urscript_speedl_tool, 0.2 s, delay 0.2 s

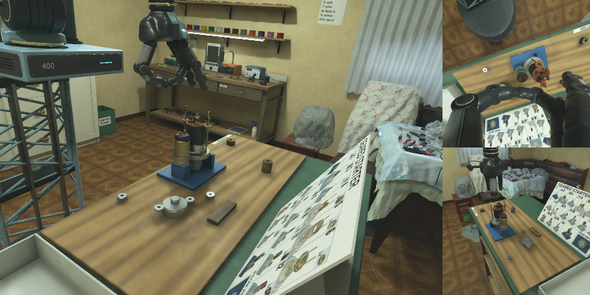R -132 136 717, 6 100 4, 78 -8 62, 4, tips 0 -16 157, 30 99 175, 0 11 159, -30 99 175. Base. Camera 426, 4 38 92, 100 -10 0

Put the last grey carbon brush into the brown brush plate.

speedl(in_tool([0.016, 0.042, -0.029, -0.01, -0.08, 1.31]), a=5)
rq_move(255)
set_thumb([0.000, 0.000, 0.000])
set_index([0.000, 0.000, 0.000])
set_middle([0.000, 0.000, 0.000])
set_ring([0.000, 0.000, 0.000])
set_base([0.000, 0.000, 0.00])
